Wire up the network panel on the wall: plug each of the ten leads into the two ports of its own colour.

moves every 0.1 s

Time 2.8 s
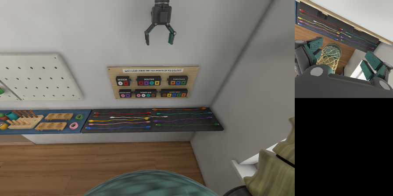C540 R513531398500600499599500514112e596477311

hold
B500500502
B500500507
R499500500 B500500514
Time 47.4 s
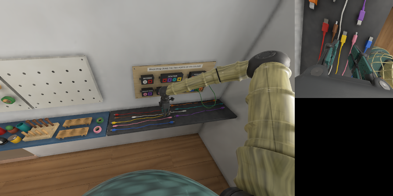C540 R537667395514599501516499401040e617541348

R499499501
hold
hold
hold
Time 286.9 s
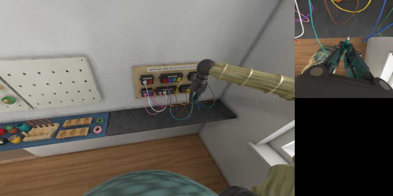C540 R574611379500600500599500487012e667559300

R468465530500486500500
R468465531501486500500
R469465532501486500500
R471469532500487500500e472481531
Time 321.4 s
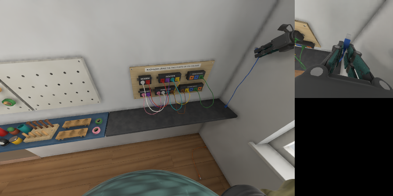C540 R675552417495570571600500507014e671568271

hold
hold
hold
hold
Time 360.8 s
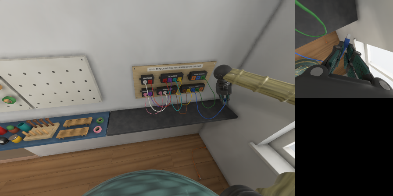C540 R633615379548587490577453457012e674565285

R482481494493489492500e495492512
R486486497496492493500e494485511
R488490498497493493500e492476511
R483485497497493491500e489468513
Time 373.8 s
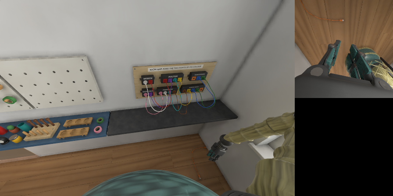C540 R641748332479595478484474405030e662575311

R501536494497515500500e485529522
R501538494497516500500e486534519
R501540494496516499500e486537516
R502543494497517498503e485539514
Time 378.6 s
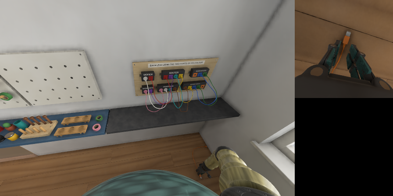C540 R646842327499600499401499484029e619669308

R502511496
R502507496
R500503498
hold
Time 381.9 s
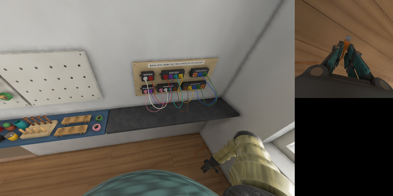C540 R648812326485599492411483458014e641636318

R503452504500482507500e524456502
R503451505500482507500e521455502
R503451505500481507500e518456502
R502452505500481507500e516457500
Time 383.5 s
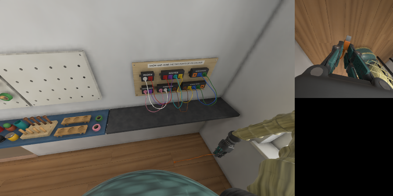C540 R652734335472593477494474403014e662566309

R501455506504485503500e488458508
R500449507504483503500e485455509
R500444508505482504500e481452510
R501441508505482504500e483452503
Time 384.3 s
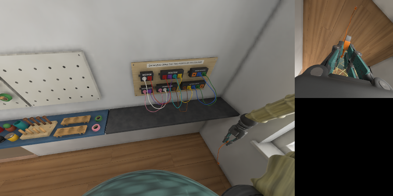C540 R653689342473594479544492411014e650524305

R504445508505482504500e500471472
R504446507504482504500e500473471
R506446507504482504500e493471477
R507447507504485502500e475461493
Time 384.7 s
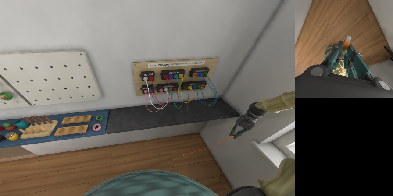C540 R657665345474594479566501425014e650510295

R506445507504488500500e464455501
R503442507504490498500e458454504
R501442506504491497500e454457506
R501442506504491496500e451462508
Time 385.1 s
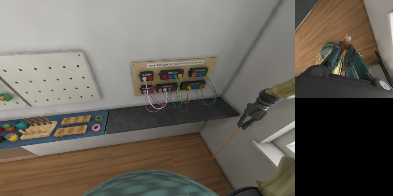C540 R657645348478596481576505435014e629490295

R502442507504491497500e452467507
R502444506503491497500e459473502
R505445505503491497500e460476502
R508446505504491498500e456478506
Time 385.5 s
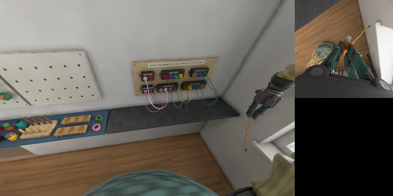C540 R660616351486598485585504448014e611475296

R510449506504491498500e453481508
R508449506503492498500e457483504
R504445506503492497500e458485503
R504442505504491497500e457487505
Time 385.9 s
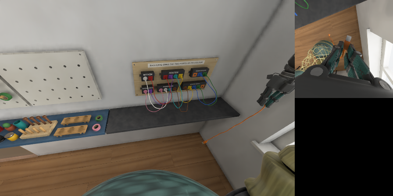C540 R663593354491599489592504460014e591467297

R504445506504491497500e461490504
R505446510504490497500e468491499
R505447512504490497500e474493497
R504446516506489497500e478494498
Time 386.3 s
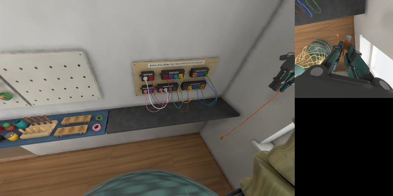C540 R665569358496600495597502474014e576463297

R502449521507488496500e481496499
R500456528511490497500e485497498
R498464534515492498500e488498500
R497474539517492499500e498497495
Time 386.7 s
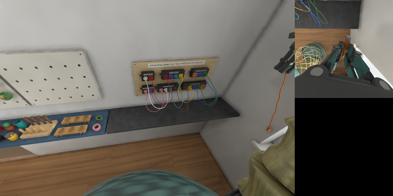C540 R666549370500599511599501489014e569461297

R495482544518492499500e509496488
R494489547519493499500e515497487
R493493549519493499500e510501498
R493496548518493499500e511502501
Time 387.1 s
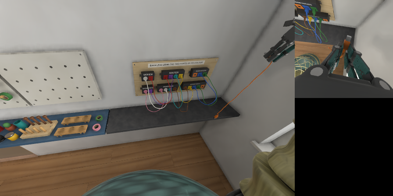C540 R663543390499593536600501501014e573461295

R493498545516494499500e517502498
R495499538511497500500e516504502
R497501531e510508512
R496501530e505510518
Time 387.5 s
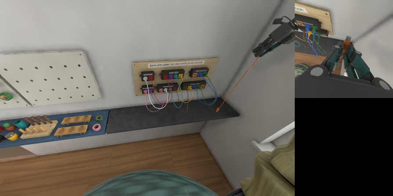C540 R661543407497587550600500507014e578463297

R495502530500500500500e503511520
R497502526e503510519
R498502521e503509515
R499501513e502505508
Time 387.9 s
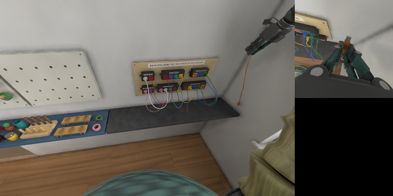C540 R660544417497587549600500507014e579468305

Re501502503
hold
hold
hold
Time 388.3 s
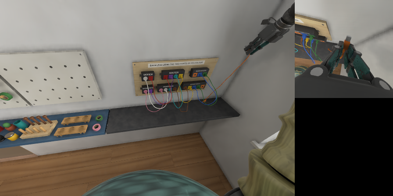C540 R660544419497587550600500507014e579468306

hold
hold
hold
R498498499
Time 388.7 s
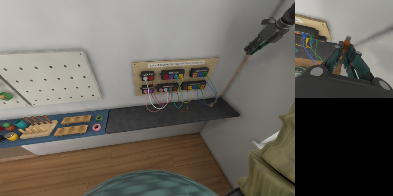C540 R660544419497587550600500507014e579468306

hold
hold
hold
hold
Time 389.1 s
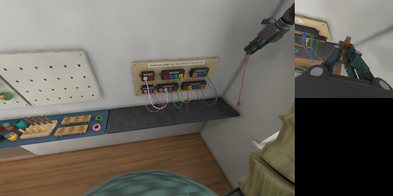C540 R659544419497587550600500507014e579468306

hold
hold
hold
hold
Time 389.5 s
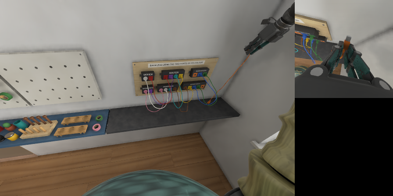C540 R659544419497587550600500507014e579468306

hold
hold
hold
hold
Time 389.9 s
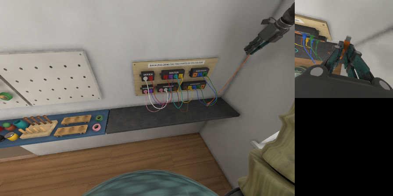C540 R659544419497587550600500507014e579468306

hold
hold
hold
hold
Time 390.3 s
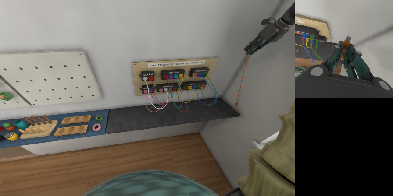C540 R659544419497587550600500507014e579468306

hold
hold
hold
hold
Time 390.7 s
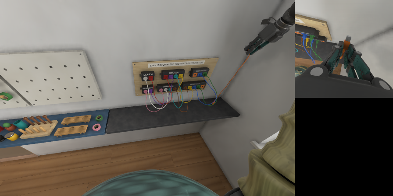C540 R659544419497587550600500507014e579468306

hold
hold
hold
hold
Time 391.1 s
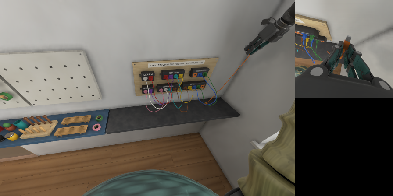C540 R659544419497587550600500507014e579468306

hold
hold
hold
hold
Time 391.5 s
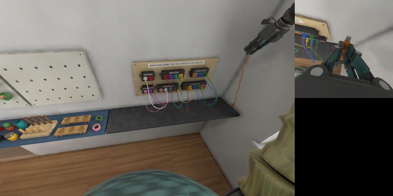C540 R659544419497587550600500507014e579468306

hold
hold
hold
hold
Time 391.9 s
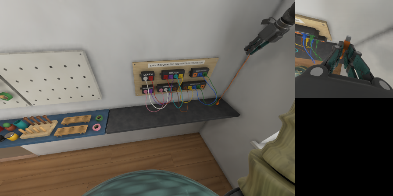C540 R659544419497587550600500507014e579468306

hold
hold
hold
hold
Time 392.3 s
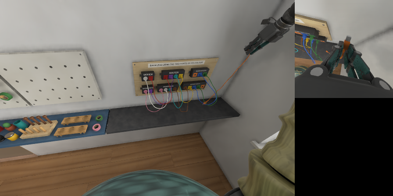C540 R659544419497587550600500507014e579468306

hold
hold
hold
hold
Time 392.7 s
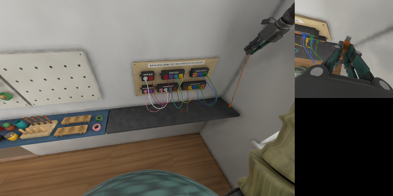C540 R659544419497587550600500507014e579468306

hold
hold
hold
hold
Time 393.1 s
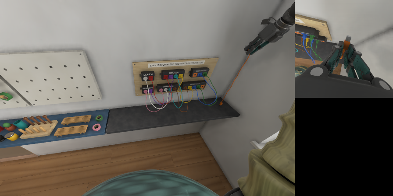C540 R659544419497587550600500507014e579468306

hold
hold
hold
hold
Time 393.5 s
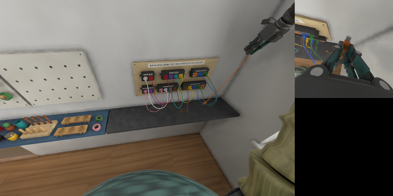C540 R659544419497587550600500507014e579468306

hold
hold
hold
hold
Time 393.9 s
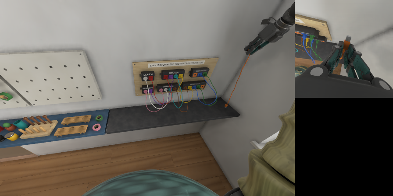C540 R659544419497587550600500507014e579468306

hold
hold
hold
hold
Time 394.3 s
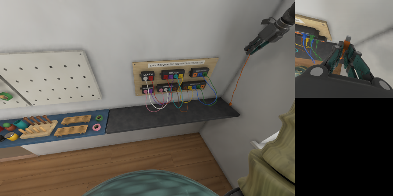C540 R659544419497587550600500507014e579468306

hold
hold
hold
hold
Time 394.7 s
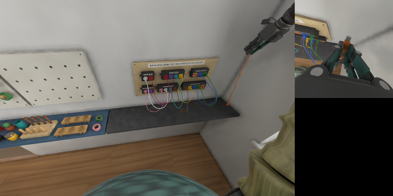C540 R659544419497587550600500507014e579468306

hold
hold
hold
hold
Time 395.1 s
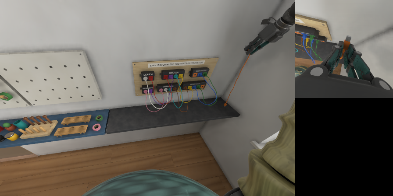C540 R659544419497587550600500507014e579468306

hold
hold
hold
hold
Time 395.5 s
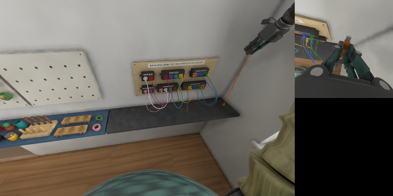C540 R659544419497587550600500507014e579468306

hold
hold
hold
hold
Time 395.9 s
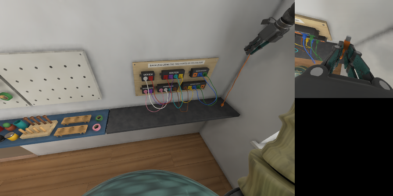C540 R659544419497587550600500507014e579468306

hold
hold
hold
hold
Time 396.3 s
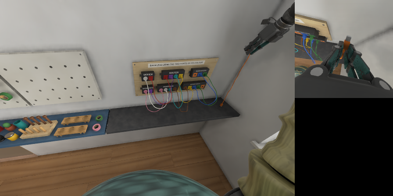C540 R659544419497587550600500507014e579468306

hold
hold
hold
hold
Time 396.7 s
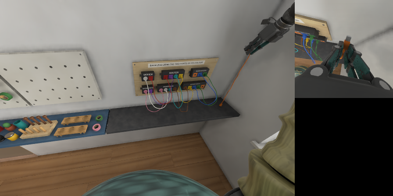C540 R659544419497587550600500507014e579468306

hold
hold
hold
hold
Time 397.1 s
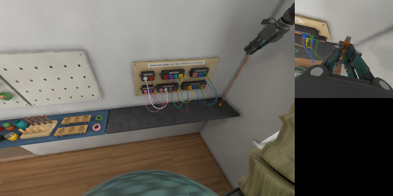C540 R659544419497587550600500507014e579468306

hold
hold
hold
hold
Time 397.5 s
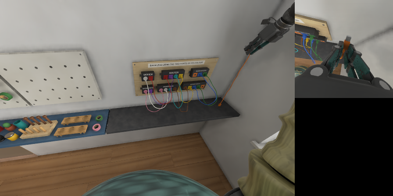C540 R659544419497587550600500507014e579468306

hold
hold
hold
hold
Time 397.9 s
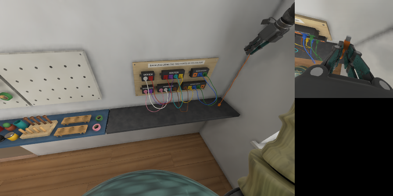C540 R659544419497587550600500507014e579468306

hold
hold
hold
hold
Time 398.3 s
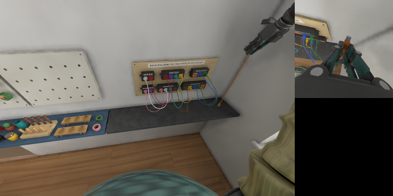C540 R659544419497587550600500507014e579468306

hold
hold
hold
hold
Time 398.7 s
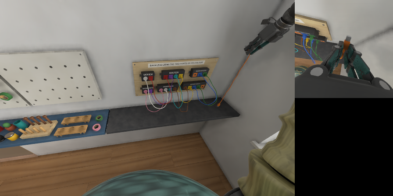C540 R659544419497587550600500507014e579468306

hold
hold
hold
hold
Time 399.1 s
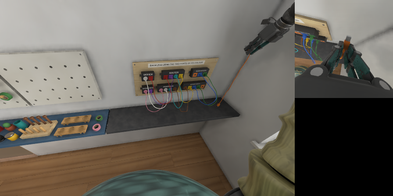C540 R659544419497587550600500507014e579468306

R498508497
R496517495
R493522493499499500500
R490523491498498500500
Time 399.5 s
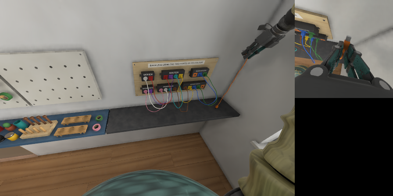C540 R657551417496587549600500508014e579468305

R481526488495495499500e490499503
R473528486491492498500
R468528486490491498500
R468527485490491499500
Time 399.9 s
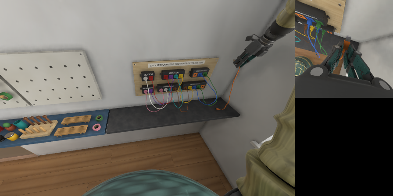C540 R646564411494592538598499519014e574467306

R469525484490492499500e479501507
R468525484490492498500e475502509
R465524485490492497500e472502509
R465522484490492497500e471502508
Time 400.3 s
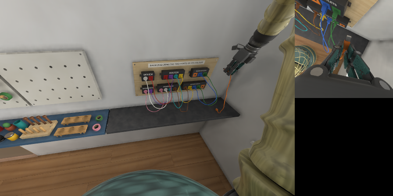C540 R632574404493597524595499531014e564467309

R465521484490493497500
R464520485489493497500
R462518488490495497500
R460515492491499497500e461507510
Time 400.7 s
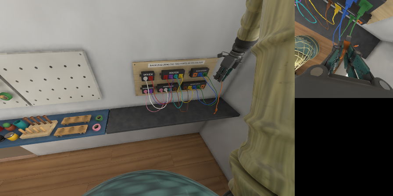C540 R617583398497600509592499539014e550469312

R459510498493505498500e455510511
R458507504495511499500e455513511
R464503512497513500500
R472500517497512500500
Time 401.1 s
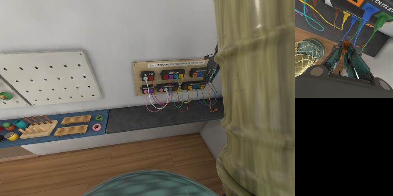C540 R600585401499600502597500524014e531474316

R481498522498509500500
R488499524499505500500
R492498523499503500500
R495498520500503500500e496511513
